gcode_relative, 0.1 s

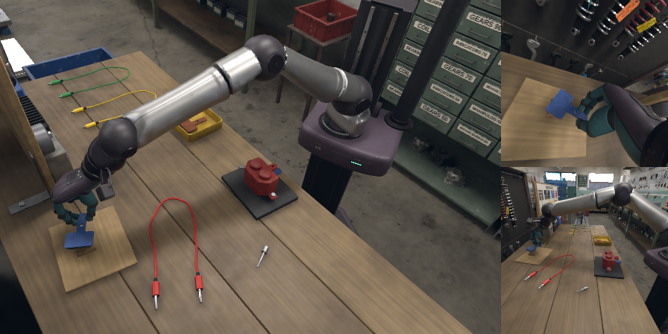R 703 -406 58, 0 0 -100, 65 -76 0, 13, tips 15 32 125, 24 60 125, 7 59 125, -10 43 56, -22 42 51. Base. Camera 991 100 741, -66 -27 -71, -46 88 9

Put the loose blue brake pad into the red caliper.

G91 G1 X-2.7 Y5.6 Z3.0 A0.4 B-0.4 C-3.0 S0.2
